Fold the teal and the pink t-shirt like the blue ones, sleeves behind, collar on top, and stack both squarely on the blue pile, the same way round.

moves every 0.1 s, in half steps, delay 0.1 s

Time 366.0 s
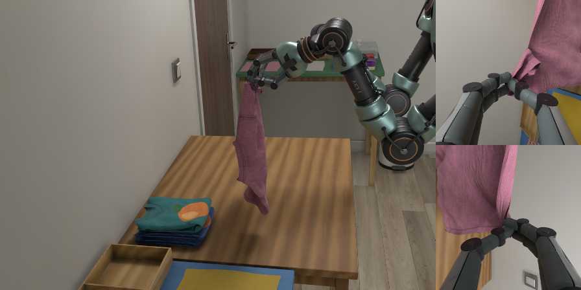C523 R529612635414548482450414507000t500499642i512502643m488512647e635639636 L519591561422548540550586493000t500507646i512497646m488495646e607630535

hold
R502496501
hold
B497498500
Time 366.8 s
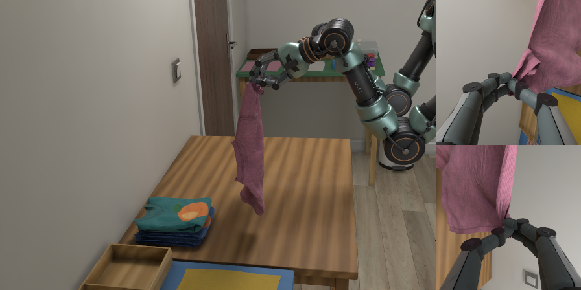C523 R533612638414548482450414506000t500499642i512502643m488512647e642639640 L523592563422548541550586493000t500507646i512497646m488495646e613630539

R511496505 B464471500
B458467500
B453463500
B449459500
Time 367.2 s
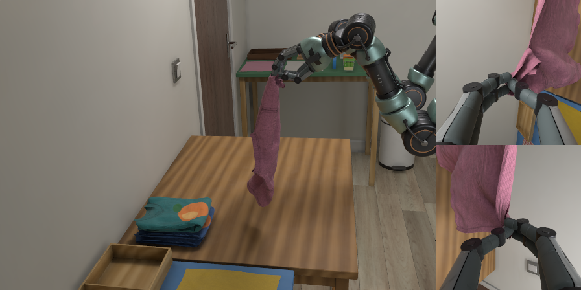C523 R551612648414548482450414507000t500499642i512502643m488512647e660639651 L540591573422548541550586493000t500507646i512497646m488495646e632630550

B447457500
B444455500
B442454500
B443455500
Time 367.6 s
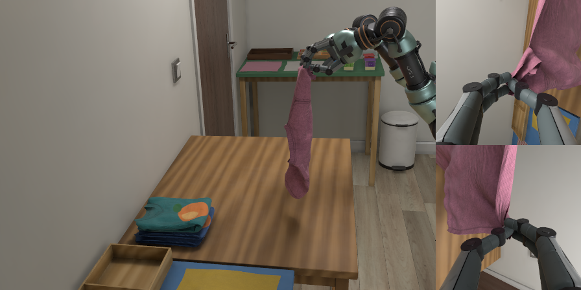C523 R576612663414548482450414507000t500499642i512502643m488512647e685639666 L565591588422548540550586493000t500507646i512497646m488495646e657630565

B444455500
B446456500
B448458500
B452462500
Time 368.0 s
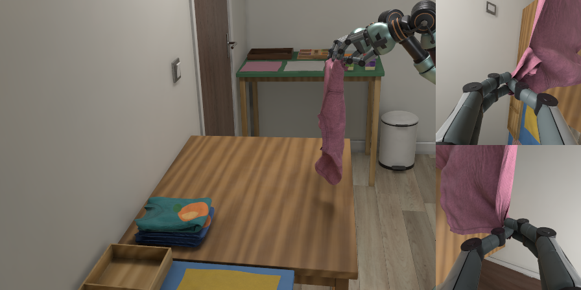C523 R601612679414548482450414507000t500499642i512502643m488512647e710639681 L591591604422548540550586493000t500507646i512497646m488495646e681630580

B456465500
B461470500
B467474500
B473479500
